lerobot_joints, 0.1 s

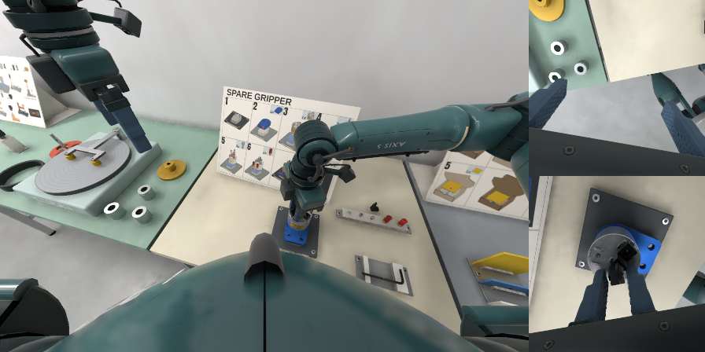R joints 94 32 -100 122 -91 81 -16, 343 -80 956, 0 0 -100, -96 -26 0, 22. L joints 123 56 -93 113 -64 106 19, 370 239 1174, 0 2 -100, -65 -76 -1, 110. Torso joints 420. Base. Head 0 48. Camera 108 0 1346, 67 0 -74, 0 -100 0
{"right_j1.pos": 93.7, "right_j2.pos": 32.2, "right_j3.pos": -100.1, "right_j4.pos": 122.1, "right_j5.pos": -91.5, "right_j6.pos": 81.3, "right_j7.pos": -15.7, "right_grip.pos": 20, "left_j1.pos": 122.8, "left_j2.pos": 56.0, "left_j3.pos": -93.1, "left_j4.pos": 112.7, "left_j5.pos": -63.6, "left_j6.pos": 105.7, "left_j7.pos": 19.0, "left_grip.pos": 100, "t1.pos": 420.2, "forward.pos": 0.0, "left.pos": 0.0, "turn_left.pos": 0.0, "pan.pos": 0.1, "tilt.pos": 48.0}

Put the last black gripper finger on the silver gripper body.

{"right_j1.pos": 95.6, "right_j2.pos": 32.5, "right_j3.pos": -98.8, "right_j4.pos": 122.4, "right_j5.pos": -88.9, "right_j6.pos": 82.4, "right_j7.pos": -15.7, "right_grip.pos": 20, "left_j1.pos": 122.8, "left_j2.pos": 56.0, "left_j3.pos": -93.1, "left_j4.pos": 112.6, "left_j5.pos": -63.6, "left_j6.pos": 105.8, "left_j7.pos": 19.0, "left_grip.pos": 100, "t1.pos": 419.7, "forward.pos": -0.1, "left.pos": -0.2, "turn_left.pos": 0.0, "pan.pos": 0.2, "tilt.pos": 48.0}
